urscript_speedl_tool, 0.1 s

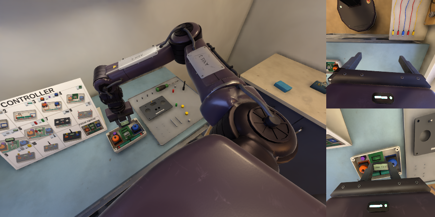R -195 564 352, 0 100 0, 89 0 46, 43. L -396 418 -79, 0 100 0, -85 0 -53, 110. Base. Head -46 52. Camera 650, 0 78 62, 100 0 0

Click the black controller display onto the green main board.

speedl(in_tool([0.012, -0.049, 0.108, 0.00, 0.01, -0.39]), a=5) # right
rq_move(179) # right
speedl(in_tool([0.000, 0.000, 0.000, 0.00, 0.00, 0.00]), a=5) # left
rq_move(0) # left
set_base([0.000, 0.000, 0.00])
set_head([0.00, 0.00])
